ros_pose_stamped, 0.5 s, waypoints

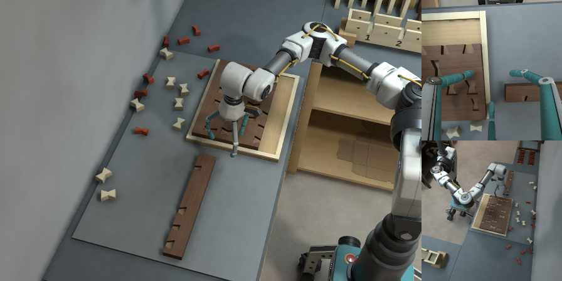R 603 -97 874, 2 0 -100, 54 84 1, 97, tips 0 -55 200, 48 28 200, -47 27 199. Base. Camera 389 1012 2259, 15 -61 -78, -96 -27 2
pose: {position: {x: 0.6032, y: -0.0967, z: 0.8743}, orientation: {x: 0.280, y: 0.960, z: 0.002, w: 0.011}}
gripper: {position: 0.0967}
thumb: {thumb_x: 0.0000, thumb_y: -0.0546, thumb_z: 0.1995}
index: {index_x: 0.0479, index_y: 0.0277, index_z: 0.1996}
middle: {middle_x: -0.0471, middle_y: 0.0272, middle_z: 0.1992}
base: {forward: 0.0000, left: 0.0000, turn_left: 0.000}

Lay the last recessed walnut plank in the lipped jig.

pose: {position: {x: 0.6484, y: 0.0557, z: 0.8745}, orientation: {x: -0.085, y: 0.996, z: -0.001, w: 0.002}}
gripper: {position: 0.0965}
thumb: {thumb_x: 0.0000, thumb_y: -0.0547, thumb_z: 0.1996}
index: {index_x: 0.0475, index_y: 0.0274, index_z: 0.1989}
middle: {middle_x: -0.0475, middle_y: 0.0273, middle_z: 0.1992}
base: {forward: 0.0002, left: -0.0001, turn_left: 0.000}
